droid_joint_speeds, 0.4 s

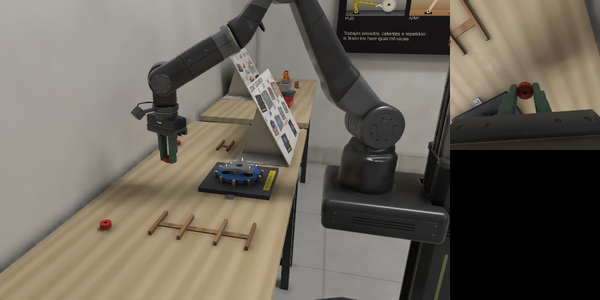R joints -21 44 76 0 59 -46, 599 135 111, 1 0 -100, 92 -40 0, 26. Torso joints 485. Base. Camera 184 1013 494, 26 -90 -35, -96 -27 0

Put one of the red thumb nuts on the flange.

[0.14, -0.36, 0.67, -0.01, -0.31, -1.67, 0.85, 0.000, 0.000, 0.000, 0.000]
